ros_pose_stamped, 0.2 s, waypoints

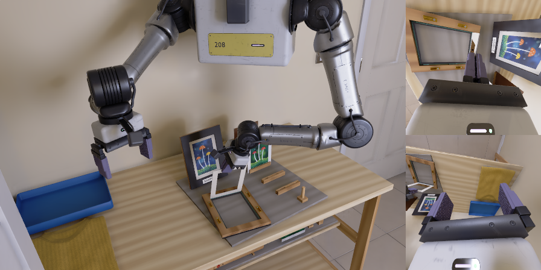R 590 -124 479, 2 3 -100, 90 -44 1, 94. L 159 -35 191, -3 -47 -88, -74 -58 34, 1. Base. Camera 1076 270 854, -81 -34 -47, -36 93 -7
right_pose: {position: {x: 0.5897, y: -0.1242, z: 0.4792}, orientation: {x: -0.847, y: -0.531, z: -0.016, w: 0.006}}
right_gripper: {position: 0.0940}
left_pose: {position: {x: 0.1590, y: -0.0348, z: 0.1906}, orientation: {x: 0.886, y: -0.397, z: 0.082, w: 0.228}}
left_gripper: {position: 0.0012}
base: {forward: 0.0000, left: 0.0000, turn_left: 0.000}

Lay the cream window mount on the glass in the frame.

right_pose: {position: {x: 0.5900, y: -0.1243, z: 0.4797}, orientation: {x: -0.847, y: -0.531, z: -0.017, w: 0.006}}
left_pose: {position: {x: 0.1591, y: -0.0348, z: 0.1907}, orientation: {x: 0.887, y: -0.394, z: 0.083, w: 0.228}}
left_gripper: {position: 0.0282}
base: {forward: -0.0001, left: 0.0001, turn_left: 0.000}
